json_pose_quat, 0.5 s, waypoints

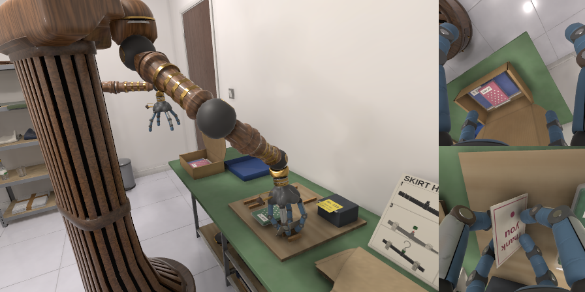R 336 -706 49, -11 -24 -97, 93 31 -18, 41, tips 0 -30 179, 31 0 179, 0 31 179, -31 0 179. L 606 376 298, 0 0 -100, 22 97 0, 195, tips 0 110 179, 110 0 179, 0 -110 179, -110 0 179. Base. Camera -478 -1098 710, 71 63 -32, 64 -76 -8
{"right": {"position": [0.336, -0.706, 0.049], "rotation": [0.023, 0.575, 0.808, -0.129], "gripper": 0.041, "thumb": [0.000, -0.030, 0.179], "index": [0.031, 0.000, 0.179], "middle": [0.000, 0.031, 0.179], "ring": [-0.031, 0.000, 0.179]}, "left": {"position": [0.606, 0.376, 0.298], "rotation": [0.001, -0.113, -0.994, -0.001], "gripper": 0.195, "thumb": [0.000, 0.110, 0.179], "index": [0.110, 0.000, 0.179], "middle": [0.000, -0.110, 0.179], "ring": [-0.110, 0.000, 0.179]}, "base": [0.000, 0.000, 0.000]}

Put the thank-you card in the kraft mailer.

{"right": {"position": [0.338, -0.701, 0.052], "gripper": 0.034, "thumb": [0.000, -0.020, 0.179], "index": [0.021, 0.000, 0.179], "middle": [0.000, 0.033, 0.179], "ring": [-0.020, 0.000, 0.179]}, "left": {"rotation": [-0.002, -0.106, -0.994, -0.001]}}
